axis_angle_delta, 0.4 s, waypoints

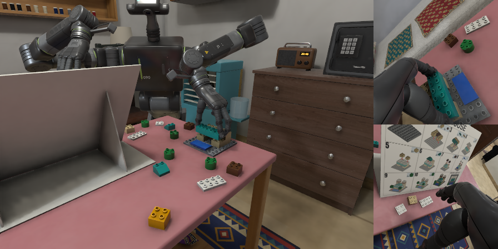R 528 -167 192, 0 0 -100, 100 0 0, 96, tips 15 -12 123, 21 106 124, 4 106 125, -13 107 122, -28 104 102. L 585 255 58, 0 1 -100, -68 -73 0, 91, tips 15 7 124, 23 -99 126, 6 -98 125, -10 -42 56, -22 -42 51. Base. Camera 1223 198 317, -93 -3 -36, -3 100 0

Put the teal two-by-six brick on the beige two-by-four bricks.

right position: 0.0 0.0 0.0; rotation: 0.62 0.77 -0.16 0.1
left position: -0.4 0.4 -0.6; rotation: -0.60 -0.78 0.20 2.5; gripper: 7.6; thumb: 0.1 -4.2 0.1; index: -0.1 1.7 0.2; middle: 0.0 2.0 -0.1; ring: 0.0 0.0 0.0; little: 0.0 0.0 0.0
base: 0.0 0.0 0.0
